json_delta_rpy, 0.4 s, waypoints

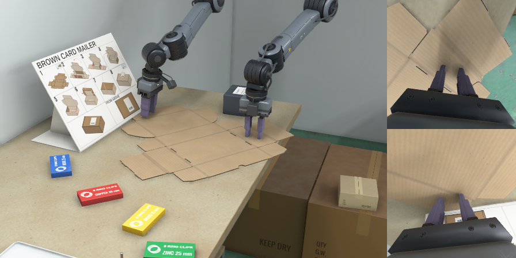R 436 -329 827, -1 -14 -99, 100 -5 0, 36. L 449 61 815, 0 0 -100, 0 100 0, 30. Base. Camera 1975 458 1517, -85 -34 -40, -38 93 1

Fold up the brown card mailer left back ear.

{"right": {"position": {"x": 1.0, "y": -2.8, "z": 1.2}, "rotation": {"roll": 0.0, "pitch": 0.0, "yaw": 0.1}}, "left": {"position": {"x": -0.1, "y": 0.1, "z": -3.9}, "rotation": {"roll": 0.0, "pitch": -0.2, "yaw": 0.0}}, "base": {"forward": 0.1, "left": 0.0, "turn_left": 0.0}}
